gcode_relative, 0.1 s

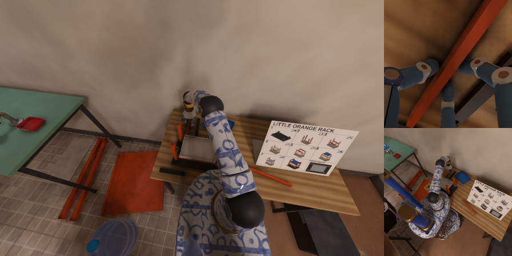R 620 214 778, 0 0 -100, -7 -100 0, 29, tips 0 -22 147, 20 12 147, -20 11 147. Base. Camera 13 156 1555, 58 4 -81, 7 -100 0

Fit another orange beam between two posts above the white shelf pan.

G91 G1 X0.0 Y0.0 Z0.0 A0.0 B0.0 C0.0 S20.9
M100 (thumb) 0.0 3.1 0.0
M100 (index) -2.2 -2.1 0.1
M100 (middle) 3.2 -1.7 0.1
